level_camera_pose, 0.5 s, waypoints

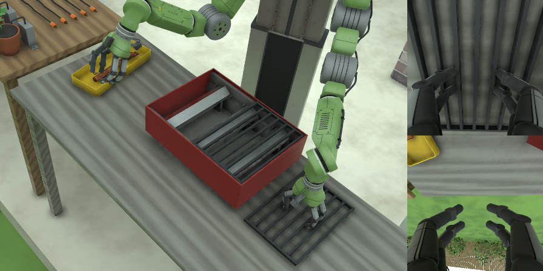R -239 1031 1219, -44 86 -27, 64 9 -76, 42, tips 19 -29 146, 18 29 146, -18 29 146, -18 -28 146. L 403 1248 874, 0 100 0, -69 0 72, 71, tips 18 45 146, 18 -42 147, -18 -42 146, -18 44 147. Base. Camera 1263, 6 73 69, 100 -8 0
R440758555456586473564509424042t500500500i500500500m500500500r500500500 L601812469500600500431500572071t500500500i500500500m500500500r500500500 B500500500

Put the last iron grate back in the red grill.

R440758554456586473564509424042i500501500m500501500r500499500 L601808469500600500431500572052t500462490i500553480m500552480r500447481
